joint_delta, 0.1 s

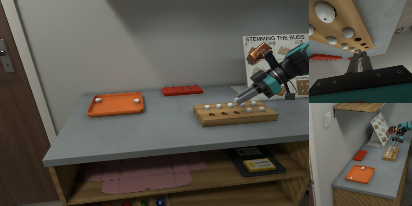R joints 34 -10 127 53 73 -113, 528 -110 872, 41 64 -64, -84 54 0, 14. Camera 107 411 1155, 82 -37 -43, -42 -91 -3

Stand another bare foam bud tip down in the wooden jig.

R508500509503495489499
